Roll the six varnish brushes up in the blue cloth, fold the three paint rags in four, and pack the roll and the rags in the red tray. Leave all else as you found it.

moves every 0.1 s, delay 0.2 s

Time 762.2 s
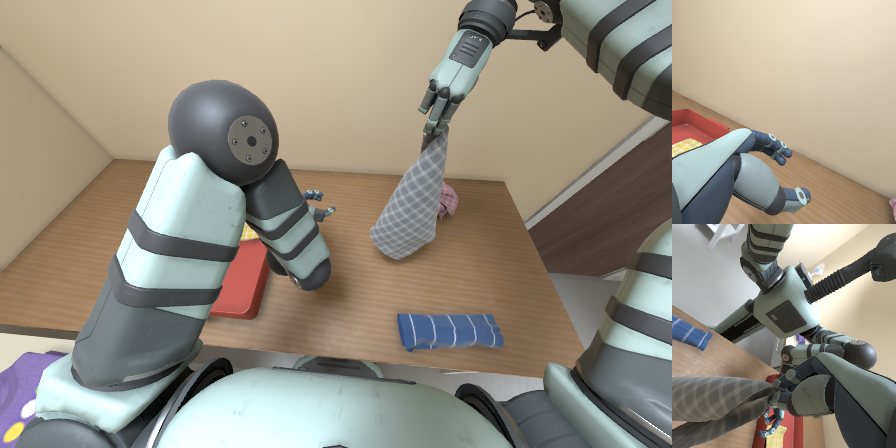C555 R539551332486598510446500416000t513536605i522540605m506540605r492536547e575521280 L493608340570542558564500423040t512487605i520434605m505434605r491466556e475530294 E505555

hold
hold
hold
hold
hold
hold
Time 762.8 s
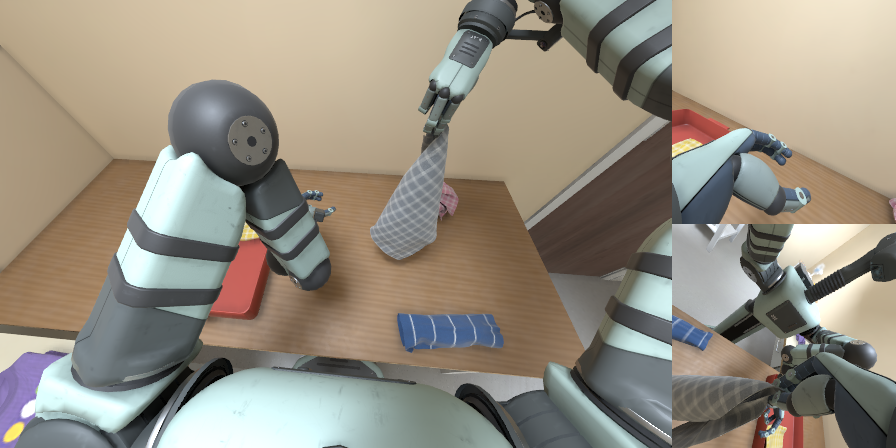C555 R539551332486598510446500416000t513536605i522540605m506540605r492536547e575521280 L493608340570542558564500423040t512487605i520434605m505434605r491466556e475530294 E505555

hold
hold
hold
hold
hold
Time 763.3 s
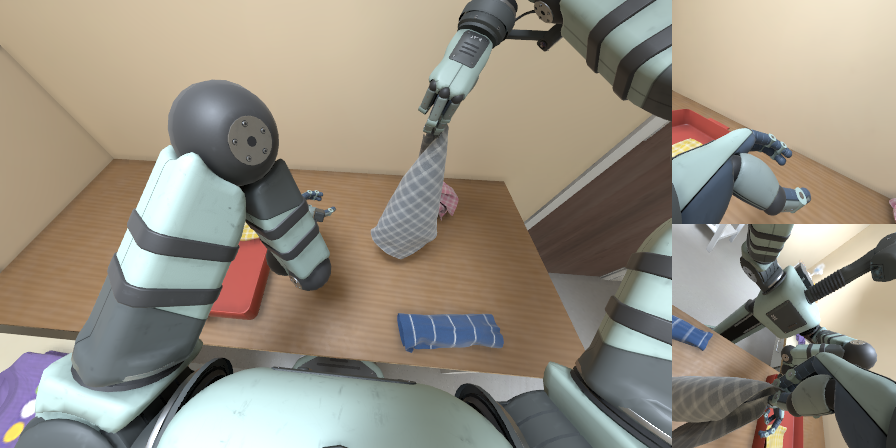C555 R539551332486598510446500416000t513536605i522540605m506540605r492536547e575521280 L493608340570542558564500423040t512487605i520434605m505434605r491466556e475530294 E505555

L494499500500503504500t500496500i500503500m500504500e482491502
L489498502500507507500i500502500m500502500e455483504
R497499498 L488498502500508507500t501489499i500505500m500505499r500500498e438482505
L489499501500507506500t500499500i500502500m500502500r501500500e434486502
L492498501500507505500t500501500m500501500
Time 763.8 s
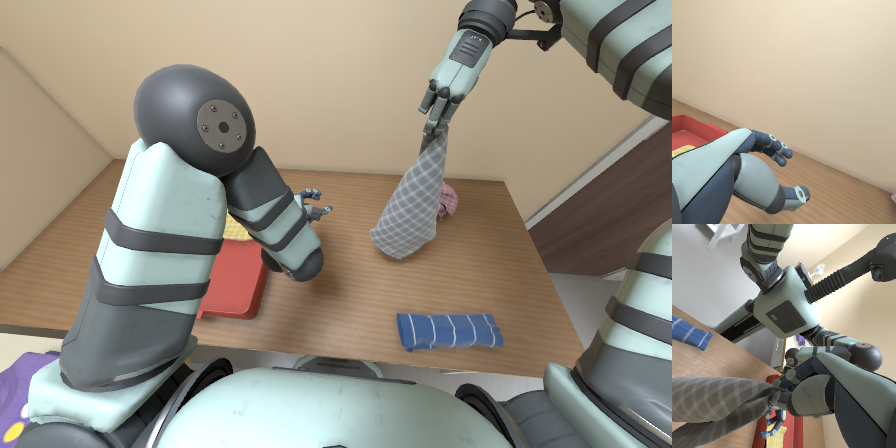C555 R539551332485598510446500416000t513536605i522540605m506540605r492536547e575521280 L491607341570546555560503420035t512485605i520436605m505437605r491466556e466526295 E505555

L494497500500507506500r500500501
R500500497 L495496500500508507500
R500500497 L495496501500508507500
R499500498 L493495504501510507500
R498500498 L491495505501512509500e466505489
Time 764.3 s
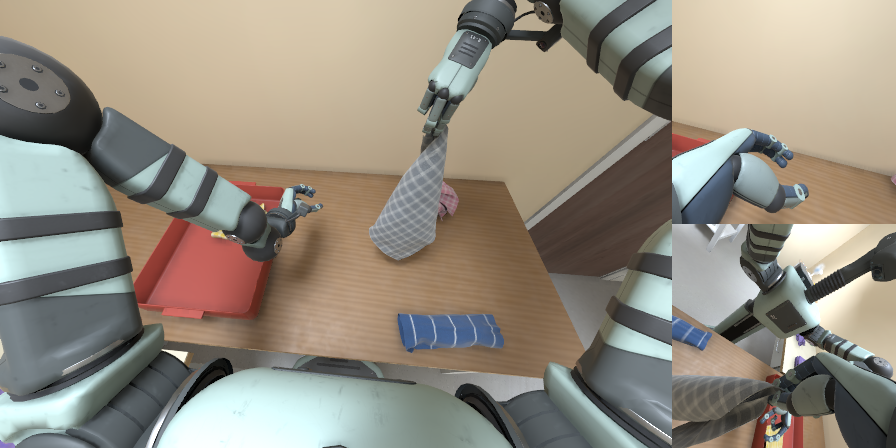C555 R539551332486599509446500416000t513536605i522540605m506540605r492536547e576521279 L486607343571554546549509413032t513483605i520438605m505438605r492466556e434522293 E505555

R498500497 L490495505501512510500e477500488
R499499496 L492495504500512510500
R499499496 L492495504500513511500
R498499497 L492496505500513511500
R498499497 L492496505500513511500
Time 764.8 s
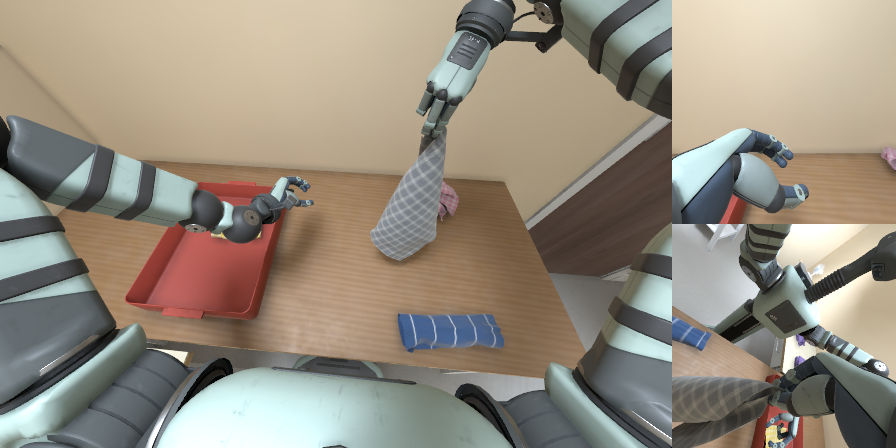C555 R538551331486599510446500416000t513536605i522540605m506540605r492536547e576520279 L481605345569565532529516406032t513483605i520438605m505438605r492466556e417523287 E505555

R497500497 L493496505501513511500
R497500496 L494496505501513511500
R498499495 L496496505500513512500
R498499495 L497496504500513512500
R498500496 L499496504500513512500
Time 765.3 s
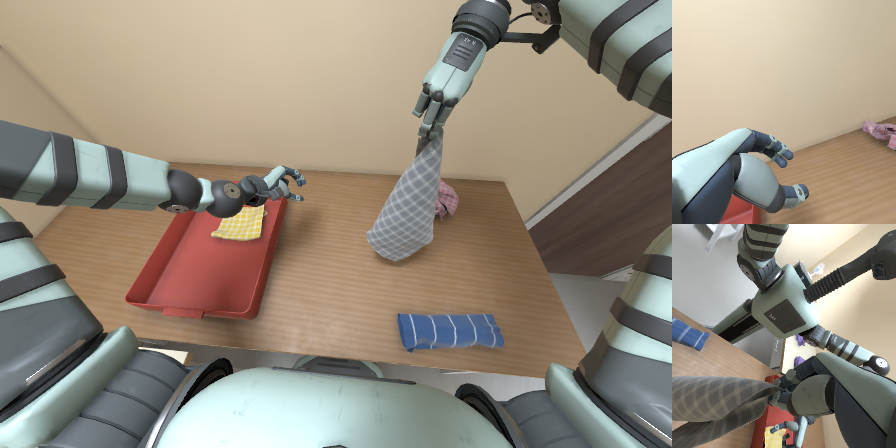C555 R537551330486599509446500416000t513536605i522540605m506540605r492536547e576520278 L477603348560579516501520402032t513483605i520438605m505438605r492466556e414520281 E505555

R497500496 L500497504501514511500
R496500496 L501497504502516509500
R495500495 L502497504503517506500
R494499494 L502497503504517505500
R494499494 L503498503504517504500
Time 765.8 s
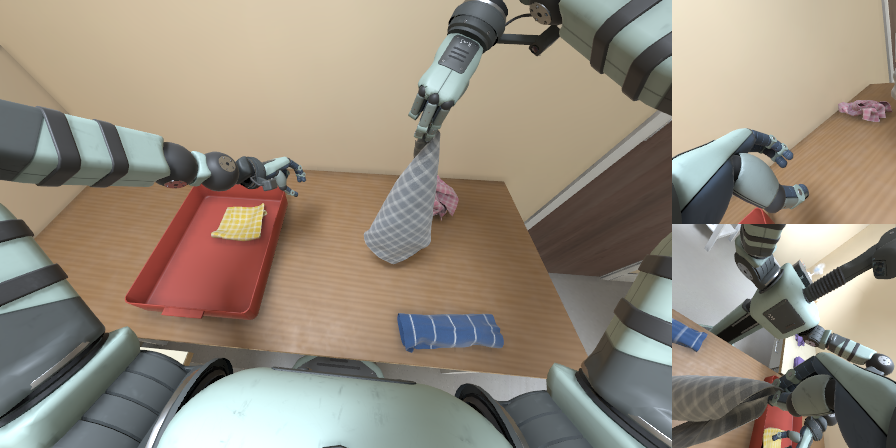C555 R535551329486599510446500416000t513536605i522540605m506540605r492536547e576519277 L475602351544590503470518406032t513483605i520438605m505438605r492466556e418518281 E505555

R493499493 L505497504504518504500
R492499493 L506497504504518504500
R492500493 L507497503504518504500
R491500493 L508497502504518504500
R491500492 L509497502504518504500
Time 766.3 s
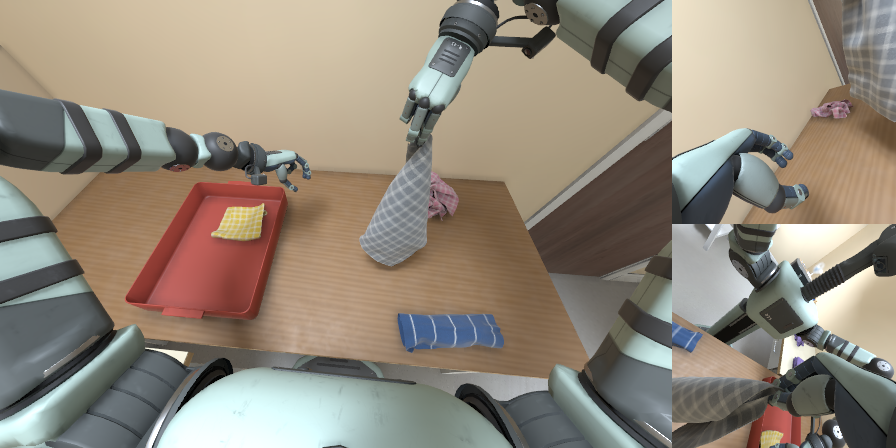C555 R531551326486599510446500416000t513536605i522540605m506540605r492536547e576517276 L477601353536593496439521423032t513483605i520438605m505438605r492466556e419521286 E505555

R490499492 L509498503504518504500
R490499492 L509498502504518504500
R490500493 L510498501504518504500
R491500493 L511498501504517504500
R491499492 L511498501504517504500
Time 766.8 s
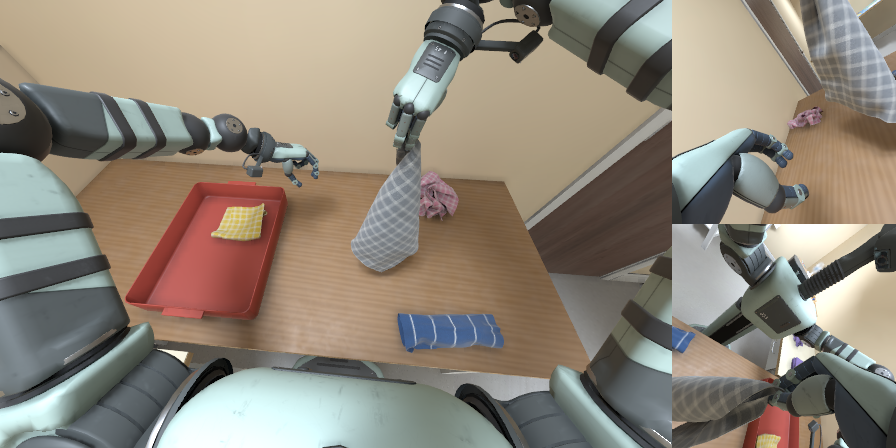C555 R525551323486599510446500416000t513536605i522540605m506540605r492536547e576516274 L482600355527596492415520451032t513483605i520438605m505438605r492466556e424524292 E505555

R491499493 L511498499504517504500
R492500493 L510499499504517503500
R492500493 L511499499504517503500
R492499494 L512500497504516502500
R493499495 L513500496504516500500
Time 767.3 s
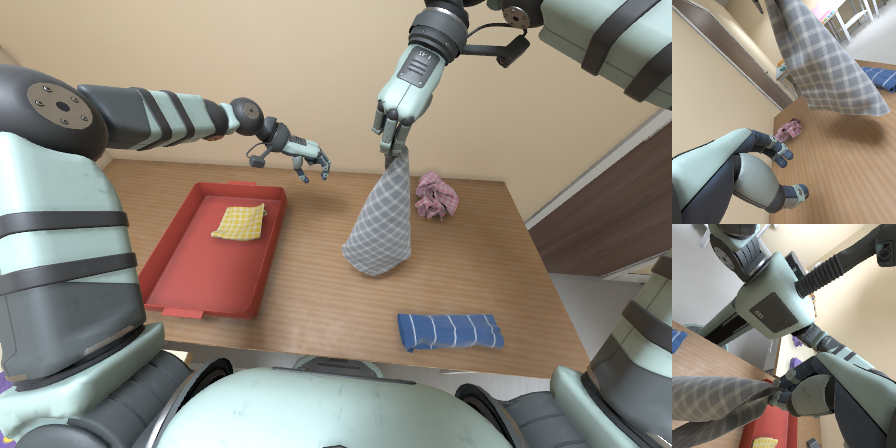C555 R520551320486599510446500416000t513536605i522540605m506540605r492536547e575515274 L487600356517598492403515483032t513483605i520438605m505438605r492466556e431529298 E505555

R494500494 L514500496504516498500
R494500494 L515501495504516498500
R494499495 L517502493503515498500
R494499495 L519502493503515499500
R494500495 L520502492504515499500
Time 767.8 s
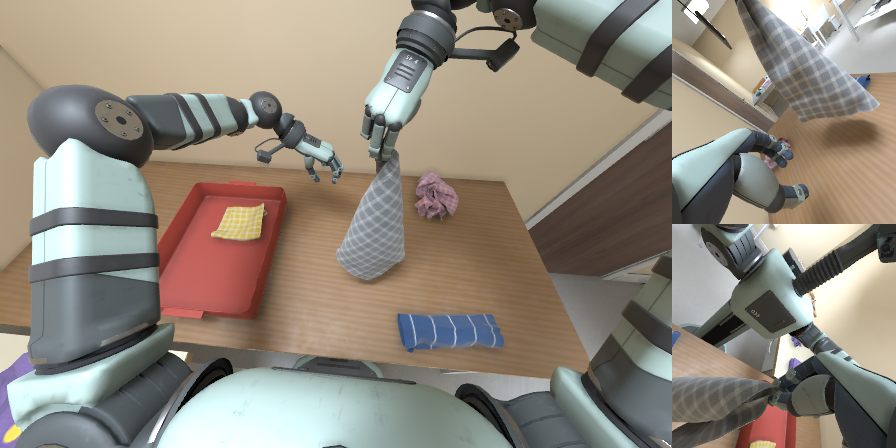C555 R516551317486599510446500416000t513536605i522540605m506540605r492536547e575515273 L494600354515599495402516515032t513483605i520438605m505438605r492466556e436535303 E505555

R494500495 L520503492504514498500
R494499495 L520503492503513498500
R494499495 L520503491503513499500
R495499496 L520503491503513499500
R496499496 L521503491503513499500
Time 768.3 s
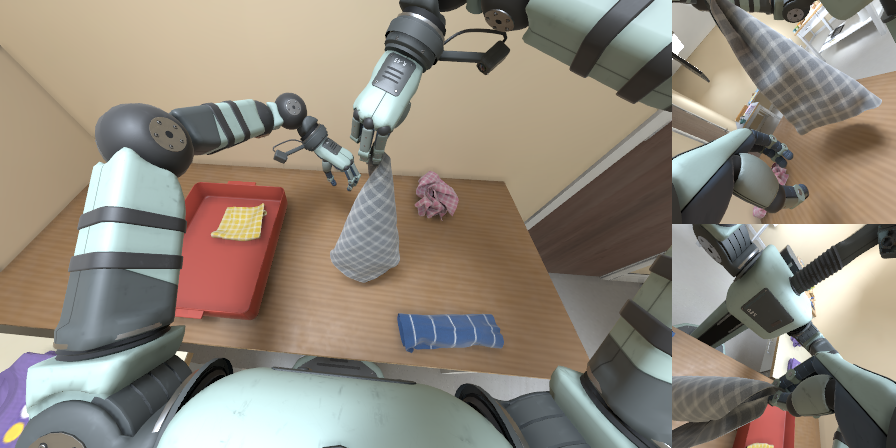C555 R513551315486599510446500416000t513536605i522540605m506540605r492536547e573514273 L505602351517599497411517542032t513483605i520438605m505438605r492466556e444541307 E505555

R496500496 L520503491503512499500
R495500496 L518503492502511499500
L511501494502507499500
hold
R499500498
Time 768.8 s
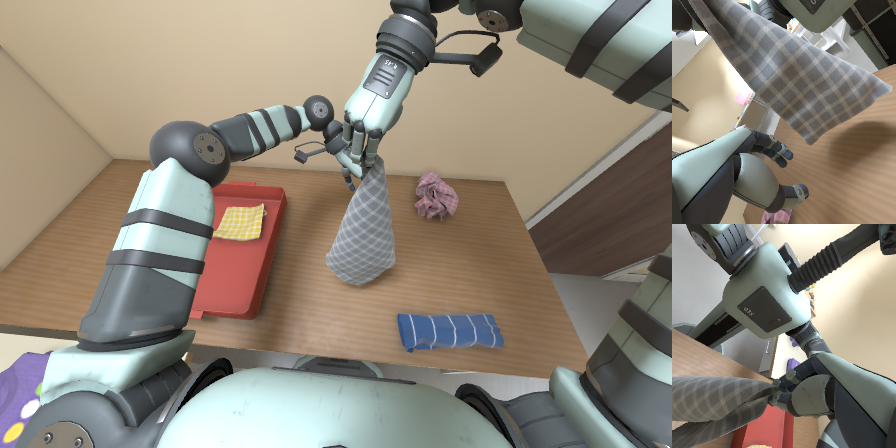C555 R510551314486599510446500416000t513536605i522540605m506540605r492536547e573514273 L516604347518598497424515563032t513483605i520438605m505438605r492466556e452548309 E505555

hold
R500499498
hold
L500500498
hold
hold
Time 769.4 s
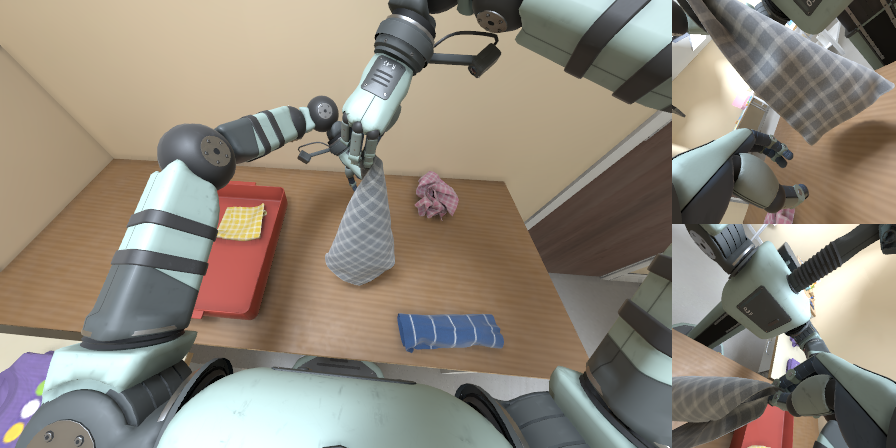C555 R510551314486599510446500416000t513536605i522540605m506540605r492536547e573514273 L517604347518598498425515565032t513483605i520438605m505438605r492466556e453549309 E505555

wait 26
L501500498
L507502494
L513504489
L515505487
L515506486
L511506486
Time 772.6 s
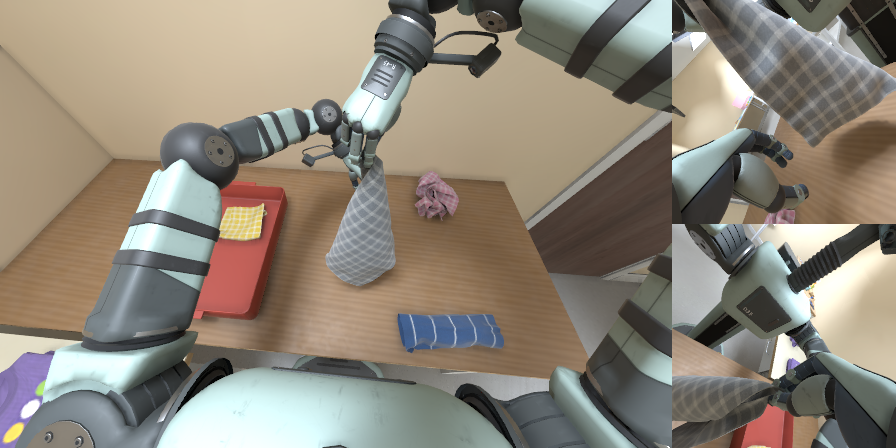C555 R510551314486599510446500416000t513536605i522540605m506540605r492536547e573514273 L520605345518598498425515565032t513483605i520438605m505438605r492466556e455548309 E505555

L506506486
L502505487
L499505487
L496504487
L494504488
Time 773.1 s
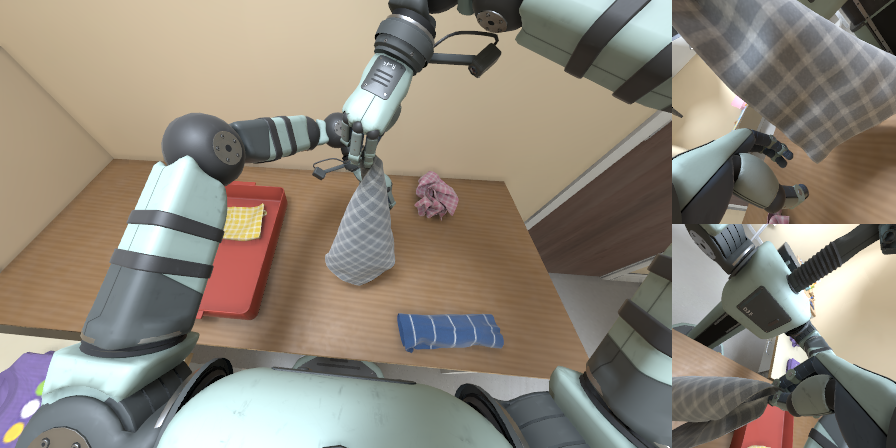C555 R510551314486599510446500416000t513536605i522540605m506540605r492536547e573514273 L525609338518598498425515565032t513483605i520438605m505438605r492466556e459543307 E505555

L492504490
L490503491
L488502492
L488501493
L492500495
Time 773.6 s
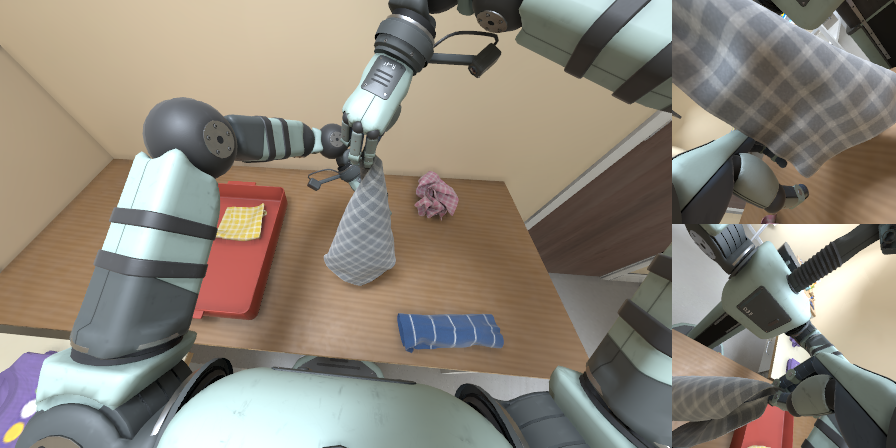C555 R510551314486599510446500416000t513536605i522540605m506540605r492536547e573514273 L522611333518598498425515565032t513483605i520438605m505438605r492466556e458538304 E505555

hold
hold
L500500499
hold
hold
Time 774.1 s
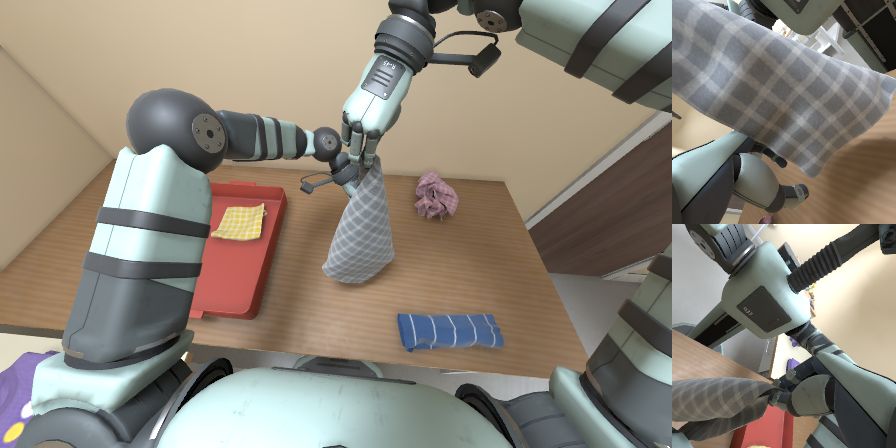C555 R510551314486599510446500416000t513536605i522540605m506540605r492536547e573514273 L519612331518598498425515565032t513483605i520438605m505438605r492466556e457536303 E505555

hold
hold
hold
hold
Lt500499500i500501500m500501500
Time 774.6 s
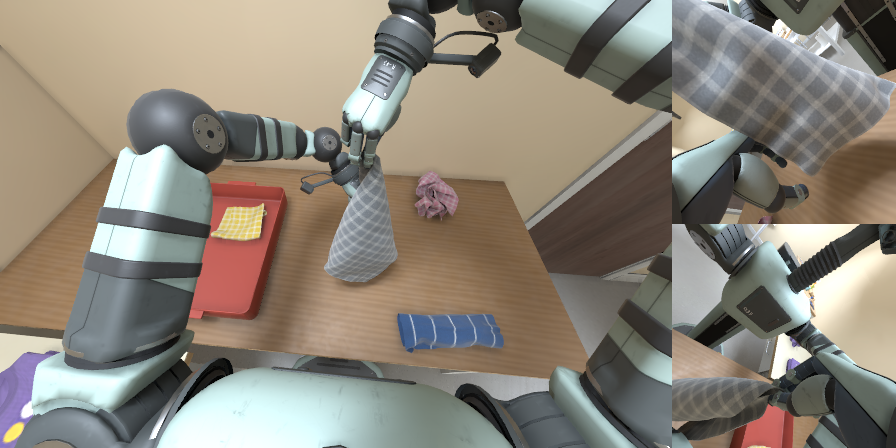C555 R510551314486599510446500416000t513536605i522540605m506540605r492536547e573514273 L519612331518598498425515565032t513483605i520438605m505438605r492466556e457536304 E505555

Lt500495500i500505500m500505500
hold
Lt500495500i500505500m500505500
Lt500495500i500506500m500505500
Lt500496500i500505500m500505500
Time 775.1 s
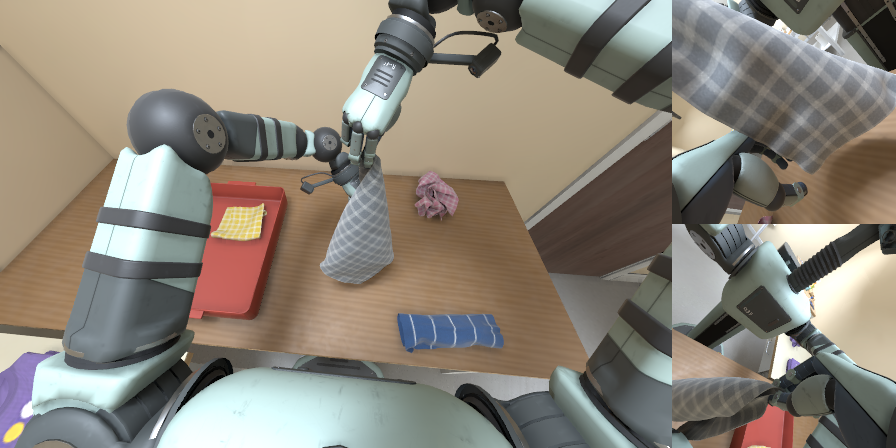C555 R510551314486599510446500416000t513536605i522540605m506540605r492536547e573514273 L519612331518598498425515565025t513480605i520442605m505442605r492466556e457536303 E505555

Lt500496500i500506500m500505500
Lt500496500i500506500m500505500
Lt500495500i500506500m500505500
Lt500495500i500506500m500505500
Lt500495500i500506500m500505500
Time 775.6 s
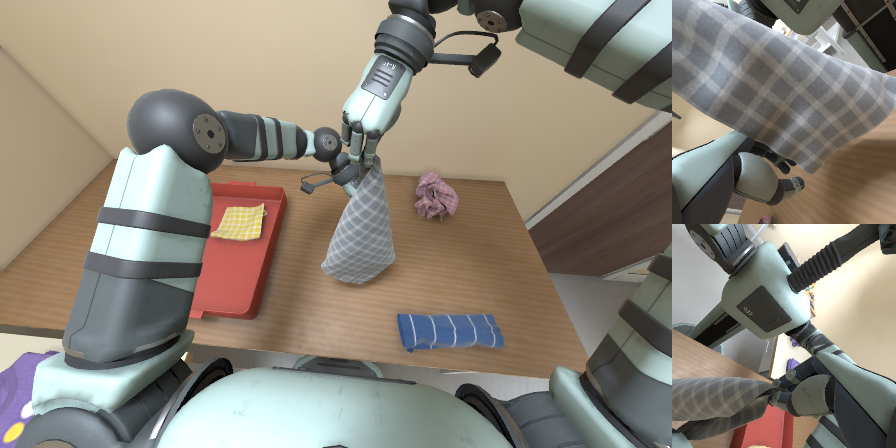C555 R510551314486599510446500416000t513536605i522540605m506540605r492536547e573514273 L519612331518598498425515565011t513474605i520450606m505449605r492466556e457536303 E505555

Lt500495500m500506500
Lt500495500
Li499502499m500501499
Lt500493497i499504498m500504498r500500499
Lt501488495i498506497m499506497r500500498
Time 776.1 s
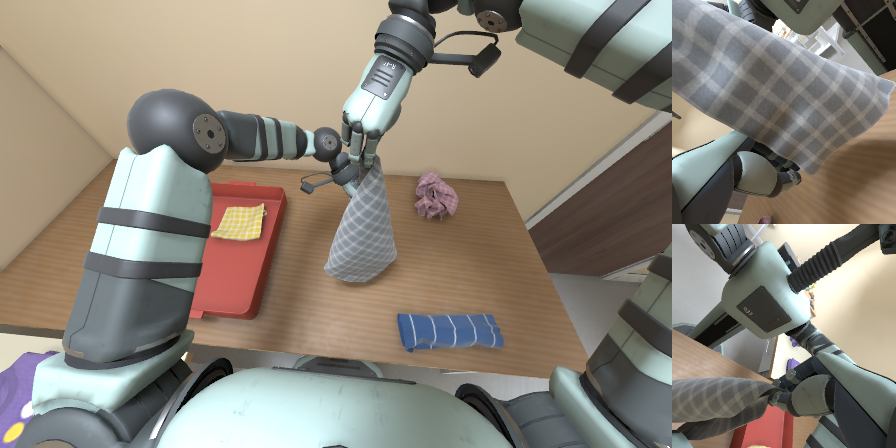C555 R510551314486599510446500416000t513536605i522540605m506540605r492536547e573514273 L519612331518598498425515565000t513467605i520457606m505457606r492466556e457536303 E505555

Lt501491496i499505498m499505498r500500497
Lt500497499i499502499m500502499
Lr500500498
Lr500500498
Li500502500r500499498
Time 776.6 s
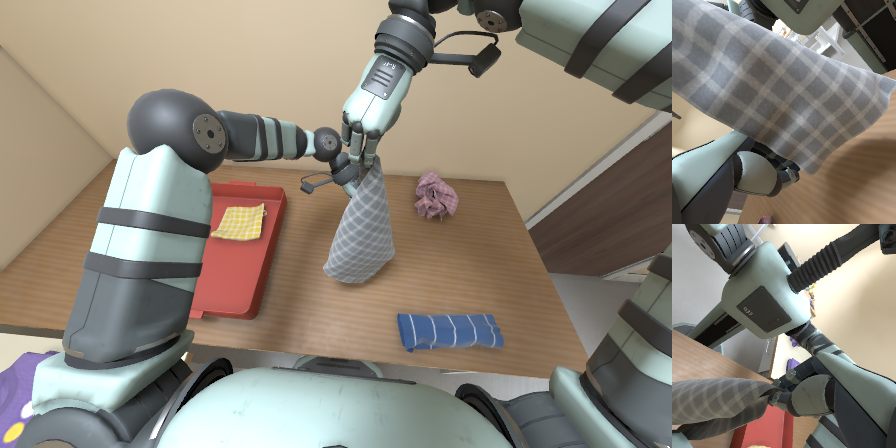C555 R510551314486599510446500416000t513536605i522540605m506540605r492536547e573514273 L519612331518598498425515565000t513465604i520458605m505459605r492466553e457536303 E505555

hold
hold
hold
hold
Li499502499
